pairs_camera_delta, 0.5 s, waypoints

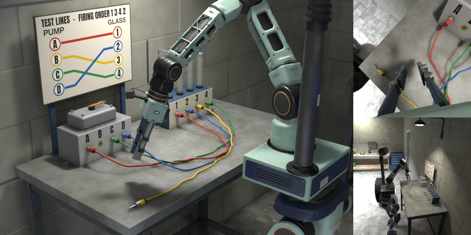R -126 105 1573, -35 90 26, -25 -36 90, 34. Base. Camera 1627, 0 -94 -35

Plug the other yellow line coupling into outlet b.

position x=+19 y=+62 z=-106 rotation rx=-0.4 ry=-27.1 rz=-10.8
